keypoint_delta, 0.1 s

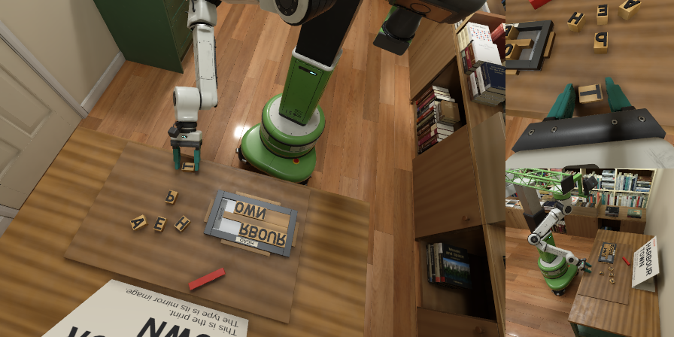R -186 753 344, -3 68 -73, -100 0 4, 57. Base. Camera 794, 5 91 41, 100 -6 0

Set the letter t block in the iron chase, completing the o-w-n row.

R500500499459500503539500499
